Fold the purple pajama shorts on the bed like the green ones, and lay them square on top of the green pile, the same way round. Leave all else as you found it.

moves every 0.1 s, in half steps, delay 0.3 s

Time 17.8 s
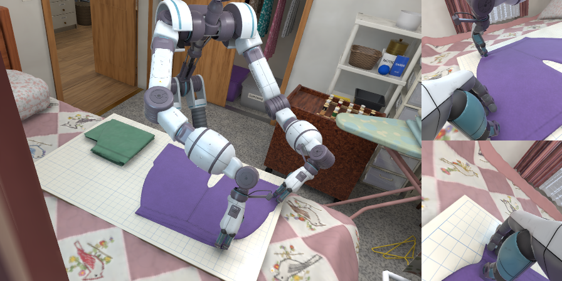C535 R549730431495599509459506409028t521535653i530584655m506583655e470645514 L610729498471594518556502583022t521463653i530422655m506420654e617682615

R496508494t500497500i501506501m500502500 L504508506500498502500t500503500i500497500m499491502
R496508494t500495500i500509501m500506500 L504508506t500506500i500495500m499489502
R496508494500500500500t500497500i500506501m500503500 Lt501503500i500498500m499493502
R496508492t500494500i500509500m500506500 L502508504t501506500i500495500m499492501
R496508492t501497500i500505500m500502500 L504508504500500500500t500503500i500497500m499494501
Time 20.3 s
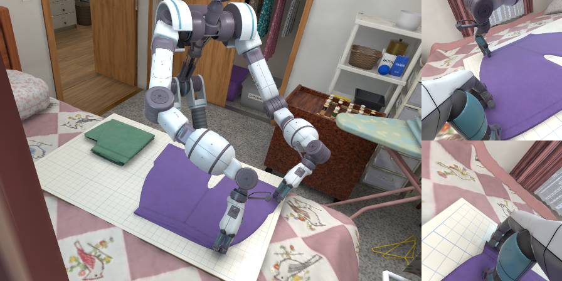C535 R548731429491600502459498409044t521528652i530591654m506592654e470646514 L611730501475597507552507585039t523467652i530414654m506402654e618688625

R502508504i500495499m500495499 L498510496502500502500t501489498i500508499m500509500
R502506504t500502500i500499500m500497500 L498508496t500493498
R502506504i500499500 L498508498500500500500t501490497i500508498m500509499
R502506504t500500501i500500501m500498501 L498510498t500496499i500504499
R502506504t501507499i500495500m500496500 L500510498500498500500t500495499i500505499m499507499
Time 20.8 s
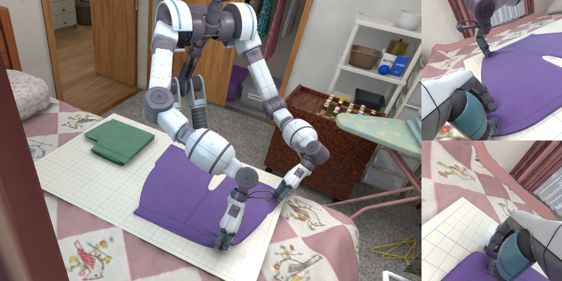C535 R548731430491600501459498409016t522545650i530579652m506583653e470646514 L610731499474597505551509585018t523455650i530423652m506409653e617689625

R502508506t501509498i500493499m500495499 L500508496t500496499m499506500
Rt500506498 L500508498t500498500i500503500
Rt500501500i500498500m500497500 L500508498502500500500t500501501i500501500m500503501
Rt500497501i500501501m500499501 L502508500t499504502i500500501
Rt500496502i500502501m500500501 Lt499505502i500498501m500501501
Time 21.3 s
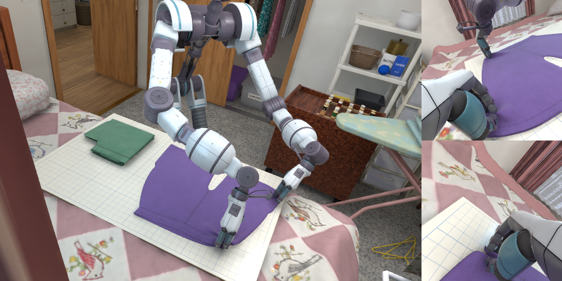C535 R549731431491600501459497409010t523548650i530577653m506580653e469646515 L609731498474596504551511585007t523449649i530428652m506417652e616689625

Rt499496502i500503501 Lt499505502
Rt499496502 Lt499505502i500498501
Lt500505502i500498501m500500501
Ri500502501
Rt500497501 Lt499505501
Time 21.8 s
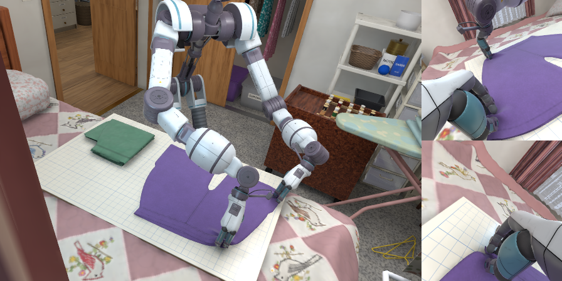C535 R549731432491600501459497409013t522544652i530577653m506578654e469646515 L609730498474596503551511585012t522454651i530426654m506418653e616689624

hold
R502510502m500500501 L500512500500500502500i500499500m499501500
R502510504t500496501 L498512498498498502500t499505501i500498500m499502500
R504510506498498502500t500497501i500499501m500498501 L498512496496498502500t499504502i500500501m500502501
R504510506t500501500i500499500m500499500 L498512496496498504500m500503501
R504510508500500500500t501511497i500493498m500495498 L496512496t499500501i500504500m500504500
R504512506t502520493i500486495m500492496 L496514494498500502500m500505500
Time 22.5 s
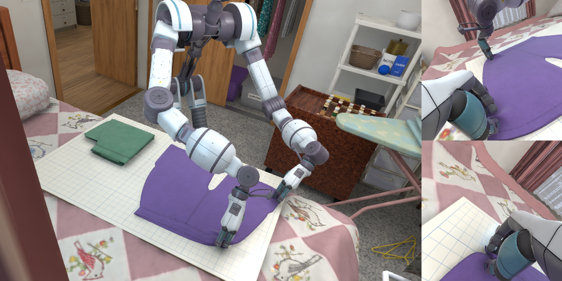C535 R549730432491600501459497409016t522542653i530579654m506579655e469646515 L609730497473596502550512586016t522457652i530423654m506419654e616689625

R504510504t503524491i500484494m500491496 L494514492t499497501i500504500m500505500
R504508504 L494514492i500503500m500505500
R502508504 Lt498501500i500501500m500501500
Ri499487496m501495499 Lt499492497i500508498m500504499
Rt503517493 Lt500485495i499512496m500506498
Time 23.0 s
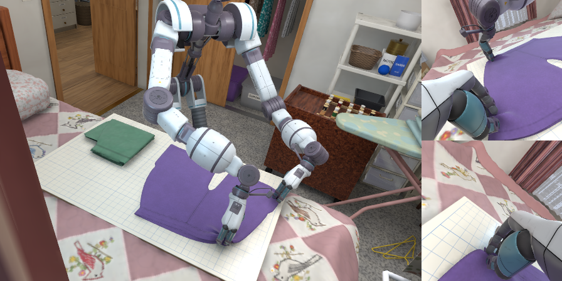C535 R550731433491600500460496409000t522552650i530573653m506573652e469646515 L609730496472596500550515585008t523455653i530428655m506425655e616689625

Ri499486495m500494498 Lt500483494i499513495m500507497
R502510502t503519492m500494498 L500510500t501477491i499516493m500508497
Ri499486495 L500510500t502477490i500517493
Lt502477490i500518493
Lm501505498
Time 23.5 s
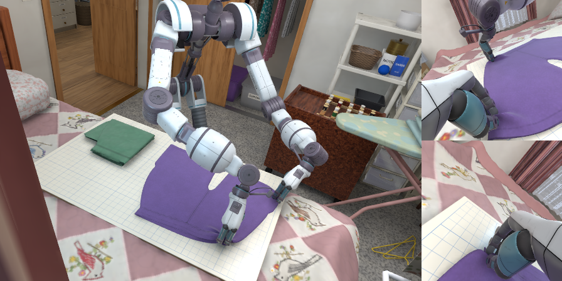C535 R550731434491600500460496409000t522552650i530572653m506572653e469646515 L608730496472596499550515585000t523451652i529431654m506430653e615690624

Ri500485495 Lt502477490m501505498
Rm500494498 Li498518492
hold
Rt503520492 Lm500505498
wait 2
R500504502i500484494 L500504500
R500500502m501494497 L500500500
R500496502t503520491i499484494 L500492500500500498500
R498490502500500498500 L498482500
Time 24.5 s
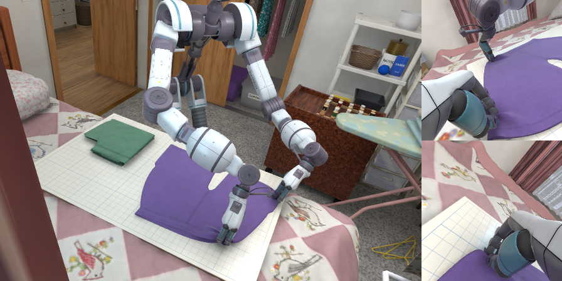C535 R550731434491600500460496409000t521552651i530572654m506571653e469646515 L608730496472596499550515585000t522450652i530431655m506432652e615690624

R494482502498500496500m500494498 L492470504498498496500
R490478503496500494500 L486460505496500494500
R488474505496500492500 L479454509496500492500
R486474507497500490500t503521492 L477452511496500492500
R484474507498500492500 L475454513496500494500
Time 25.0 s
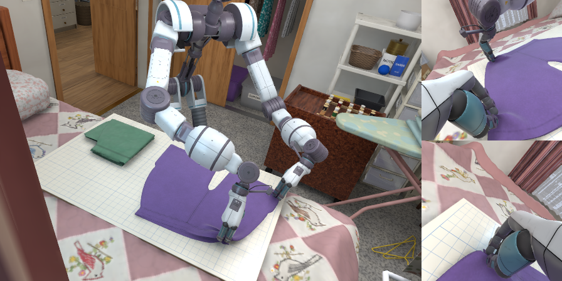C535 R549728434493600499460496409000t521553651i530572654m506570653e466645514 L607726496474597499549515586000t522450652i529431655m506433652e616690625

R484476507498500492500 L473454512496500494500
R486476507496500492500t503521491i500483494m501493498 L475460511498500494500
R486482505 L479470509498500494500
R492492504i499482493m500493497 L488484505
R498498500500500498500t503522490 L496494502
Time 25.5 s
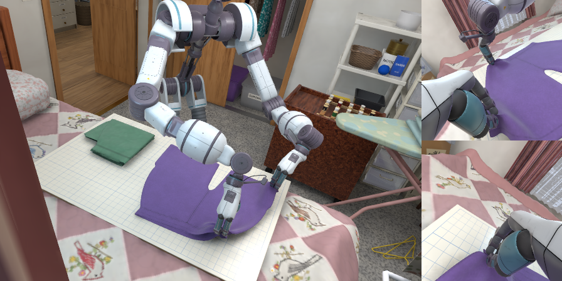C535 R546721436501600496460496409000t521553651i530573654m506570653e455643513 L601713499481598495550514585000t522450652i529431655m506433652e617691629

hold
R500502500
hold
hold
hold
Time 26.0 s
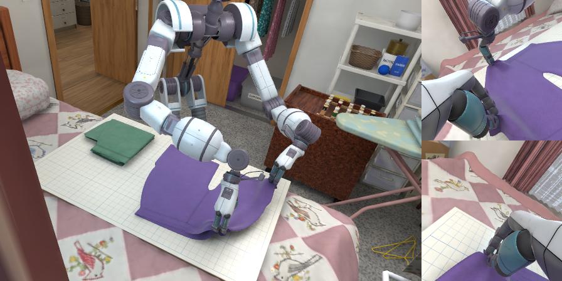C535 R544719436503600495459496409000t521553651i529572654m505569653e451642514 L599710500483598494551514585000t522450652i529431655m506433652e618691630

R500502500 L500502500
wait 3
R498498502 L498498502
R496498502e494506504 L496494502500500498500
R494494502500502498500 L492488504
R492492504500502496500 L486482505498502496500
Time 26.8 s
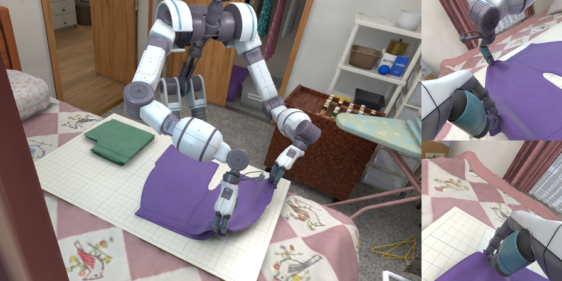C535 R544719436503600495460496409000t521553651i529572654m505569653e451642514 L599710500483598494551514585000t522450652i529431655m506433652e618691630

R488486503500502494500 L481476509498502496500
R484484505502504492500 L477472511498500494500
R482480507503504490500 L471466514496500494500
R479478509503504488500 L465460516496500492500
R473474510503504488500 L461456518497500490500
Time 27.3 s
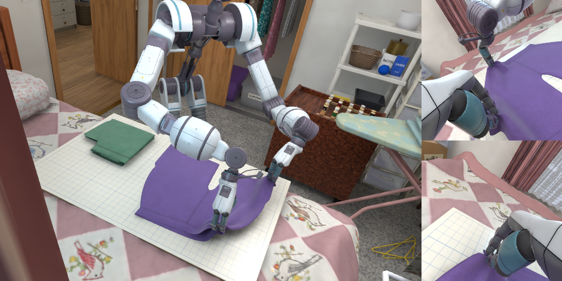C535 R543717437506600495458498409000t521553651i529572654m505569653e448643514 L597706501486599493552513585000t522450652i529431655m506433652e618691630

R471472510501504486500 L457452519497500490500
R469474512503504486500 L451452521497500490500
R469474512503504486500 L449452521495500490500
R467474512503504484500 L447454523495500490500
R465476514503504484500 L446456525497500488500
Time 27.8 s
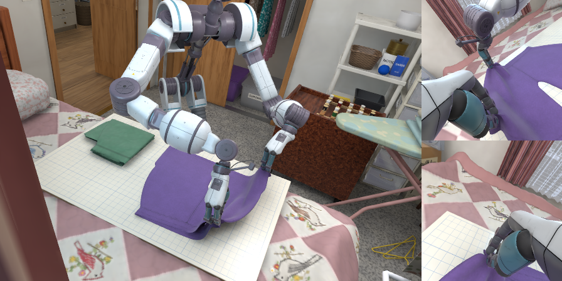C535 R537711439516599496455503411000t521553651i529572654m505569653e437640515 L588695505494599490552512584000t522450652i529431655m506433652e618691632

R465474512501504486500 L444456525497502488500
R465476514501502486500 L442456525497502490500
R463480516503502486500 L442458525497500490500
R463478516501502486500 L438460526495500488500
R461478516501502486500 L434462528495500488500
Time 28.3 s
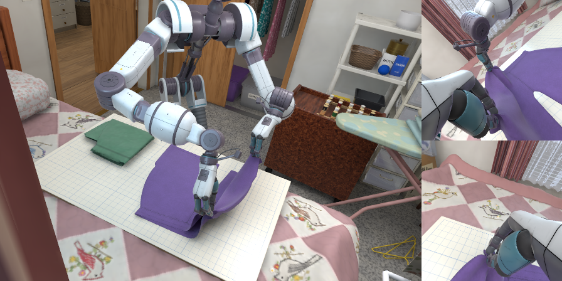C535 R529704443529596496453511413000t521553651i529572654m505569653e422638519 L574683511504599485554510584000t522450652i529431655m506433652e617691630

R459480518501502486500 L432464530497500490500
R457480517499502488500 L430466530497500490500
R455484519499500488500 L426470532495500488500e490486465
R453490519499500488500 L424478533495500488500e504476466
R453496519499500488500 L424490535497500488500e498480468
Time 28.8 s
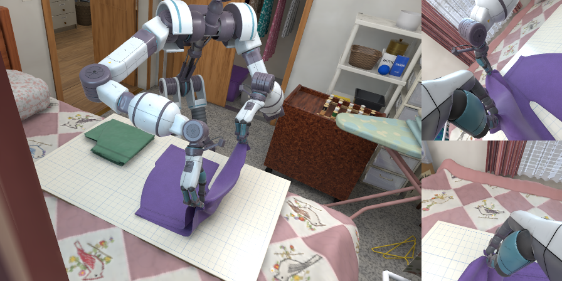C535 R520698447540591496453517414000t521553651i529572654m505569653e407634525 L558673518514597481554509583000t522450652i529431655m506433652e613691624

R455502519497500486500 L424504533497502490500e502478470
R455512519497500488500 L424520531497502490500e502480474
R457516519495500488500 L430528530495500490500e508474472
R459518518495500488500 L432532530495500490500e498482474
R461520518495500488500 L436536530497500490500e479500481
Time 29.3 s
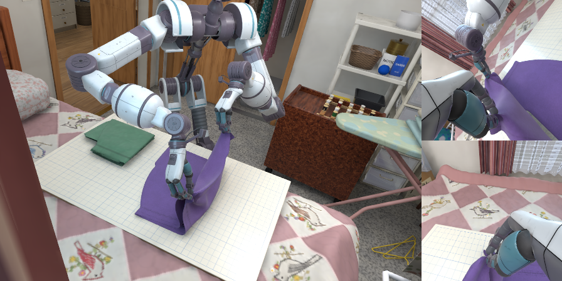C535 R508696452550586494454520413000t521553651i529572654m505569653e392629533 L538669527524594476555507583000t522450652i529431655m506433652e612686616

R463520516493500488500 L438538528497500490500
R463522516493500490500 L440542528497502488500
R465524516493500490500 L442540527495502488500
R467522514491500489500 L444542525495500490500
R467524514491500489500 L447544523495500490500
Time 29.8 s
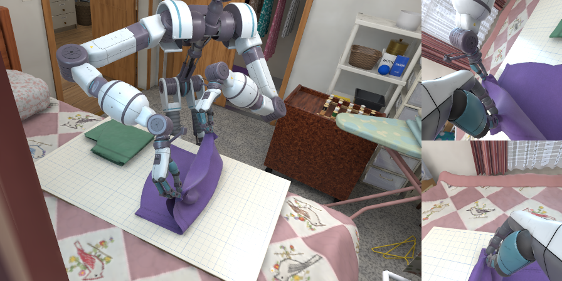C535 R498700457559580490457521412000t521553651i529572654m505569653e380625542 L521677534534590472556505583000t522450652i529431655m506433652e609684610

R469524514489500489500 L449544523495500488500
R473524512489500489500 L453542521495500490500
R489518511492498492500e489510517 L467530516496500494500
R500510506e493526518 L481516509498502496500
R502506504498500498500e493534520 L492510504
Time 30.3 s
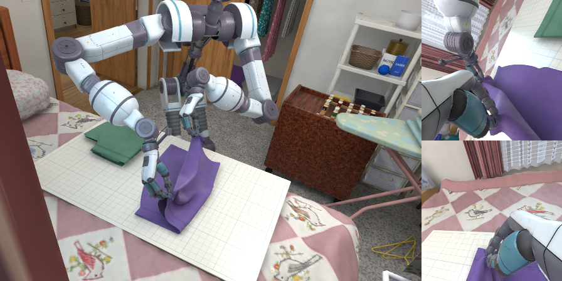C535 R489706460566573483458517411000t521553651i529572654m505568653e373621549 L507688540543584468556503583000t522450652i529431655m506433652e598689609

R496506502e491534523 L494510504500500498500
R488504501498502498500e490536527 L492510504
R490502501496502498500e490534527 L490508503500500498500e486508505
R498508504498500498500e495538524 L490510505500500498500e483516509
R502506502498500498500e497542524 L490508505498500498500e486510505
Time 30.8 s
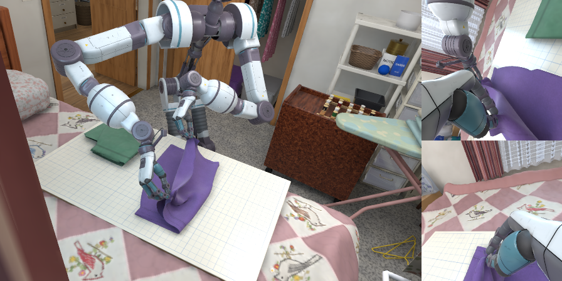C535 R488709462569570481460515410000t521553651i529572654m505568653e371627554 L502693543546582466557502582000t522450652i529431655m506433652e594690609

R496506502498500498500e496542528 L492508504498500498500e492504502
R490506503496500498500e494540534 L492510504498500496500
R492508506494500496500e497562546 L486516507498500496500
R488514507492500494500e504602574 L475526513498500494500
R479522509492502494500e509616591 L471536514496500492500
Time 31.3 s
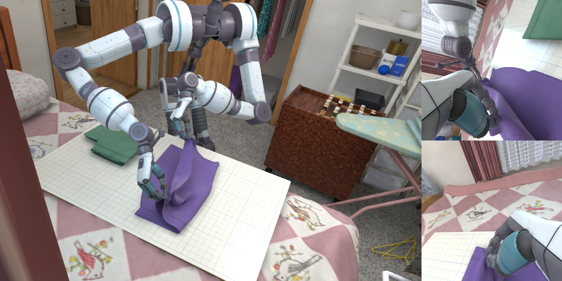C535 R486710462570568480460514410000t521553651i529572654m505568653e369637561 L500696544548581466556502583000t522450652i529431655m506433652e591693610

R475520509492504496500e513598583 L471532512496500492500
R482516507492504496500e514574565 L477526511496500494500
R490514505494502496500e515556549 L483522509498500496500
R494510504496500496500e512540535 L490518505
R496506502496500498500e511526523 L492510504500500498500
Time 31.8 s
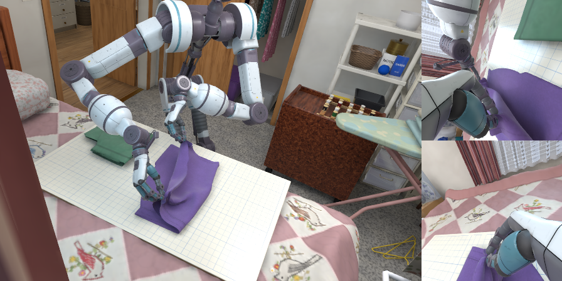C535 R482713464573564475460511409000t521553651i529572654m505568653e370658578 L494702546552577464556500583000t522450652i529431655m506433652e587694610

Re505516512 L496506502
hold
R500502500
hold
hold
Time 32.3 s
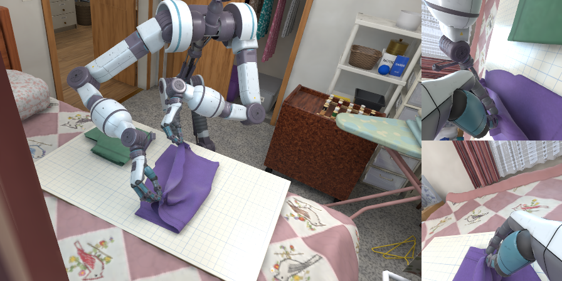C535 R480715464574561472459508409000t521553651i529572654m505568653e372668587 L491706548555575463556500583000t522450652i529431655m506433652e584695610

hold
hold
R502498500
hold
hold
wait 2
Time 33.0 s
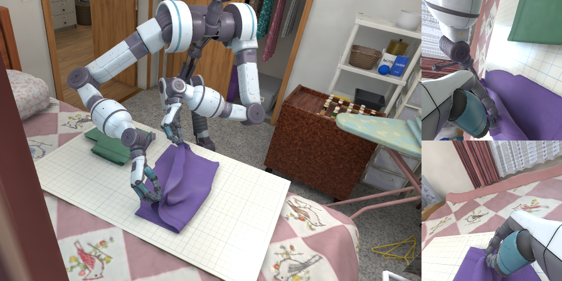C535 R480715464574561472459508409000t521553651i529572654m505568653e372668587 L491706548555575463556499583000t522450652i529431655m506433652e584695610

hold
R498502500 L498504502
R496504502498500498500e505512512 L494508504498500498500
R494508504496500496500e512528527 L490514505498500494500
R492512504496500496500e516536535 L486520507496500492500
R490516503494500494500e520542541 L481528509497498488500
R490518505492500492500e523546547 L481536511497498486500e465520516
R488522507490502491500e523544547 L479538513497498486500e458534536
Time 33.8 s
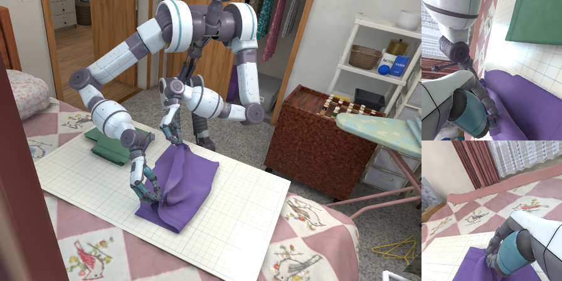C535 R480717465575559472460508409000t521553651i529572654m505568653e373670589 L490708548557574463556499583000t522450652i529431655m506433652e583695610

R488522507490502491500e521540543 L479538515495498488500e455538545
R488520505490500491500e522534539 L479536513495498486500e455536545
R490522505492500492500e522532535 L481538511497498486500e457534548
R490522505492502492500e522530533 L481538511497498486500e457530548
R490520505492502492500e522528531 L483538511495498486500e461528546
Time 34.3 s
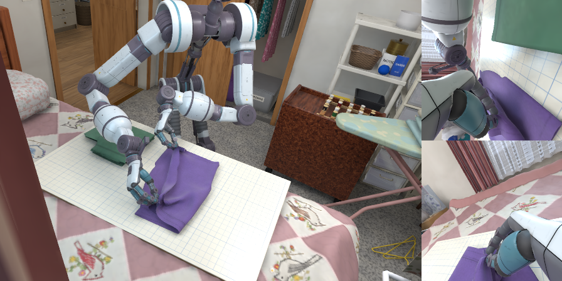C535 R477721466579552467460504409000t521553651i529572654m505568653e378681600 L485717551566565462554495584000t522450652i529431655m506433652e574701615

R492518504492500494500e522526527 L485532509495500488500e468522538
R494516504494500494500e521522521 L490526505497500490500e476516531
R498510502496500496500e517516515 L494518504498500494500e482512525
R498508500e511512511 L496512502498500496500e489510523
Re508508504
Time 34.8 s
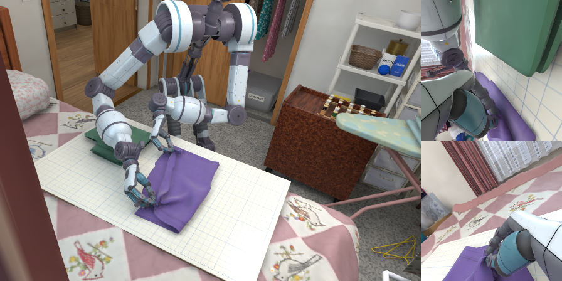C535 R474726467582544464460501408000t521553651i529572654m506568653e383688608 L481725553574555461551492585000t522450652i529431655m506433652e563709627

hold
hold
hold
hold
hold
hold
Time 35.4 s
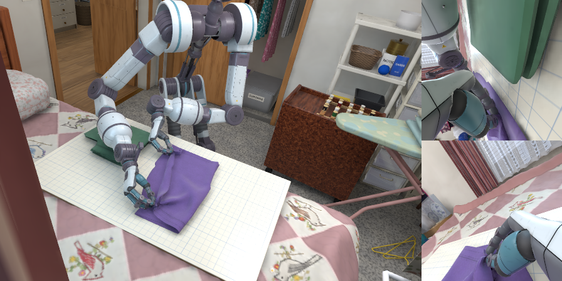C535 R474727467583543464460500409000t521553651i529572654m506568653e386690610 L481727553575553461551491586000t522450652i529431654m506433652e560711631

hold
R498500498 L502500502e497504514
R496500496t503518493i500485494m501496498 L502500504t502481493i500516494m500503499e493510524
R496500496t501504498i500493498m500501500e506504500 L500502508t501493497i500506497m500498500e490512529
R496500496t500494501i500498500m500503501e508508502 L500502506t499503501i500499500m500496502e490510527
R496500494t500487502i500504501m500507502e508506502 L500500506t499510502i499493500m500493502e492510528
R496500494t500490502i500502501m500504502 L502500506t499508502i500496500m500496502e492510528
R496500496t500491501i500505500m500505501 L502500506t500508501i500494500m500495501e490510527
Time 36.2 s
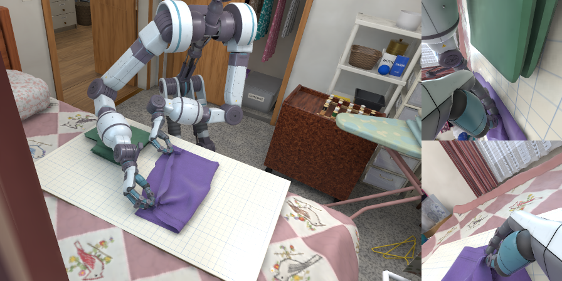C535 R473727466583543464460500409000t521553651i530572654m506569653e386691610 L481728554575553461551491586000t522450652i530431655m506432653e559712635

R496500496t500498500i500501499m500501500e506506502 L500500506t500501500i500499500m500499500e490508527
R496502496t500497500i500504500m500504500e510508503 L500500506t500503499i500497500m500497499e490508527
R496500494t500499500i500501500m500501500e508506500 L502500506t500500499i500499500m500499499e490508527
R496500494t500496500i500504500m500505500e504504500 L502502506t500504500i500496500m500496500
R496500494t500499500i500501500m500501500e506504500 L500500506t500502500i500498500m500498500
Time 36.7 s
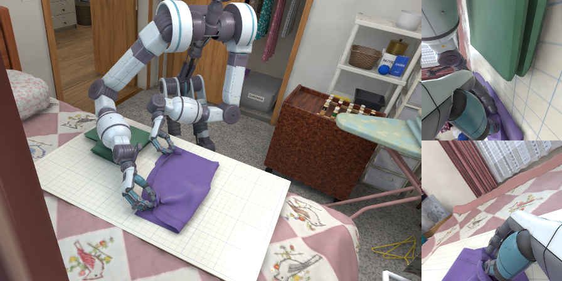C535 R473727465583543464460500408015t521540653i530575654m506575655e387691610 L481728556575553461551491586015t521460654i530425654m506425655e556715642

R496500494t500496500i500504500m500504500e506504500 L500500504t500505500i500495500m500495500
R496498496t500499500i500501500m500501500e506504500 L500500504t500502500i500499500m500498500
R494496500t500496500i500504500m500505500e504504504 L498496506502500502500t500505500i500496500m500496500
R492488502500500504500t500499500i500501500m500501500e502502506 L494488506502500504500t500502500i500498500m500498500
R488482505504500508500t500496500i500504500m500504500 L490482507504500508500t500505500i500495500m500495500
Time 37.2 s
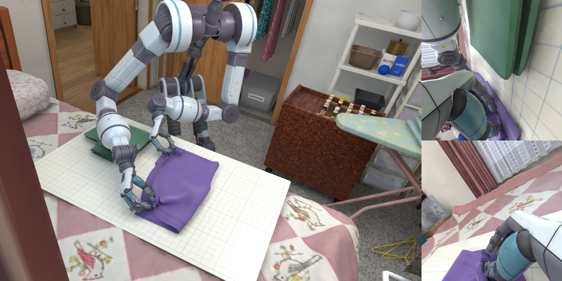C535 R472727463583543464460500409022t521537653i530579655m506579655e389693610 L481727557575553461551491586022t521463653i530420654m506420654e555716646

R482474505505500510500t500499500i500501500m500501500 L485476509505500510500t501502500i500498500m500498500
R478470507505500510500t500496500i500504500m500504500 L483470509505500510500t501505500i500496500m500496500
R476468507505500512500t500499500i500501500m500501500 L481468511505500512500t500502500i500498500m500499500
R477470509505500512500t500496500i500504500m500504500 L481470511505500512500t500505500i500495500m500496500
R480472507503500510500t500499500i500501500m500501500 L483472511505500510500t500502500i500498500m500498500
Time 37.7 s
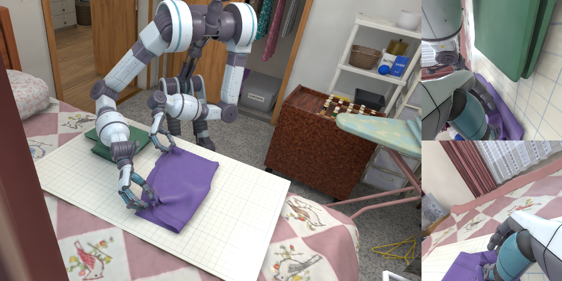C535 R469724464581547464460500409030t521533653i530583655m506583655e388692611 L479724559572558462551492585033t521468653i530415654m506415654e553716647

R486480505504500508500t500496500i500504500m500504500 L488480507504500506500t500505500i500496500m500495500
R490484501504500506500t500493500i500506500m500506500 L492486504502500504500t500507500i500494500m500493500
Rt500490500i500509500m500509500 L496492502t500507500i500493500m500493500
Ri500507500
hold
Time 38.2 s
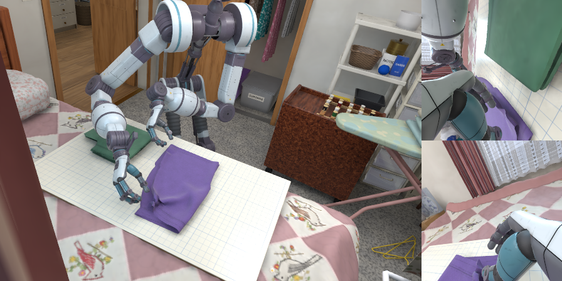C535 R463717466576556466459500409037t521530653i530587655m506587655e382687612 L475717562566566465552493585042t521473653i530411655m506410654e548716649

hold
R500492500t501500500i500499500
R500482500500500502500t501503500i500498500m500498500
R502468502502500504500i500499500m500499500
R502458502502500504500t500509499i500496499m500497499 L500500500500500502500
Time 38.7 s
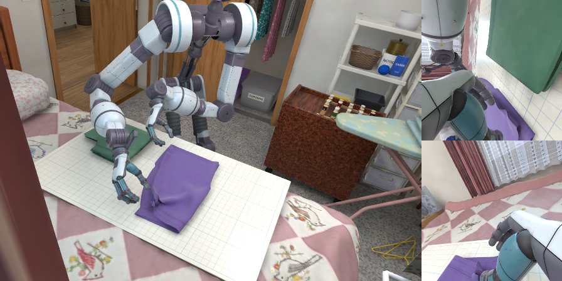C535 R462716466575557467459500409056t521520653i530596655m506596655e381686611 L474716562566566465552493585056t521480653i530404655m506404654e548716649

R502450502502500506500t500502500i500497500m500497500
R502446502504500506500t500501500m500499500
R502448502504500506500t501509499i500494500m500496500
R502454500502498506500t500501500i500498500m500497500
R502464500502498504500t500501500i500497500m500495500
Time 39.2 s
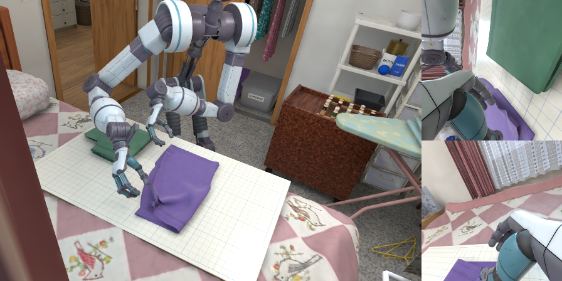C535 R462707466573560467459500409046t522526653i530592654m506593654e380684610 L474716562565567465552493585056t521480653i530404655m506404654e548716649

R500476500502500502500t500503500i500496500m500498500
R500488502t500499500i500499500
Rt500501500i500498500m500499500
Rt499498500i500501500
hold
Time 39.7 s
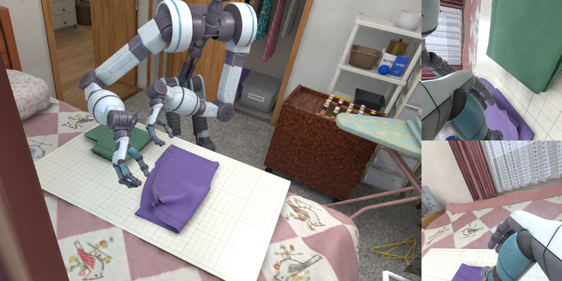C535 R463697467570564469459500409038t522529653i530587654m506588654e376680606 L474716562565567465552493585056t521480653i530404655m506404654e548716649

hold
R502500500
R506498500500498498500
R512496501502498494500
R518496501503498490500
R526494502503498484500
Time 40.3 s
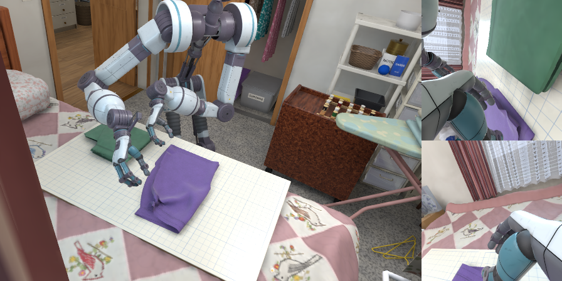C535 R463696467570564469459500409038t521529653i530587654m506587654e376680606 L474716562565567465552493585056t521480653i530404655m506404654e548716649

R532492502503496480500e502502492
R538488502503496478500e499498488
R542486503506496474500e501498488
R546482503506496470500e503498488
R548480505508496466500e503498486
